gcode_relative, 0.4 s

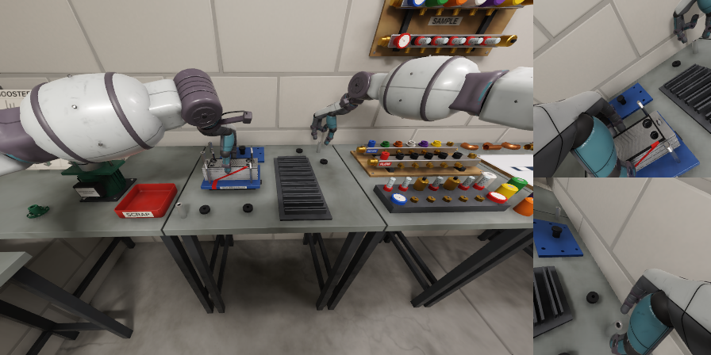R 989 -260 890, 0 1 -100, 83 56 0, 25, tips 21 27 153, 22 90 155, 8 54 93. L 774 109 914, 1 1 -100, -100 0 -1, 56, tips 21 -19 153, 30 -95 154, 5 -95 155. Base. Head -1 37. Camera 268 -2 1228, 79 -2 -61, -2 -100 0

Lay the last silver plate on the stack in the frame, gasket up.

T1 G91 G1 X0.1 Y-0.2 Z-18.1 A-0.5 B0.0 C0.5 S15.8
T1 M100 (thumb) 0.0 5.7 0.1
T1 M100 (index) 1.3 -6.1 0.1
T2 G91 G1 X-3.8 Y4.1 Z30.7 A0.0 B0.0 C-0.5 S64.6
T2 M100 (thumb) -0.1 6.3 -0.1
T2 M100 (index) 0.1 -6.8 0.0
T2 M100 (middle) -0.1 -5.6 0.1
